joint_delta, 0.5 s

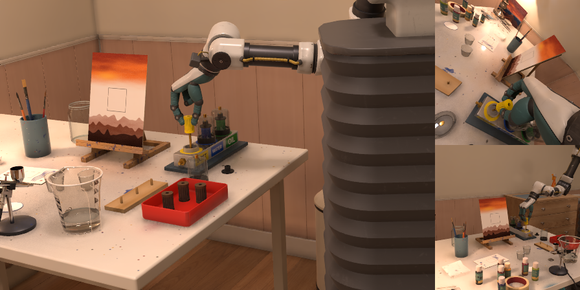R joints 2 20 94 2 -63 30, 455 -388 855, 0 0 -100, 91 -42 0, 15, tips 15 32 124, 23 61 125, 7 64 125, -10 43 56, -22 42 51. Torso joints 446. Base. Camera 205 1306 1338, 10 -95 -31, -99 -9 -6

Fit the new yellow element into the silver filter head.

R504479420481574496485t502520493i499491497m499489495r500500500l500500500 B500500500
